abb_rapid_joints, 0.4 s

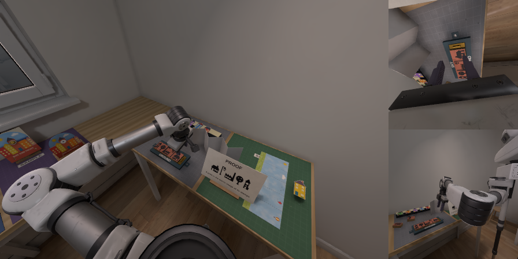R joints -65 92 78 130 95 91 66, 661 3 126, 27 0 -96, -73 65 -20, 44. Torso joints 591. Base. Camera 254 -9 589, 75 -9 -65, -11 -99 0
MoveAbsJ [-65.2,91.9,78.5,130.0,95.3,91.1,65.8], vmax, fine, tool0;
g_MoveTo 44.2;
Set_torso [590.6];
Set_base [0.0,0.0,0.0];

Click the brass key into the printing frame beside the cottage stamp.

MoveAbsJ [-66.6,93.1,75.3,132.3,95.2,91.0,64.8], vmax, fine, tool0;
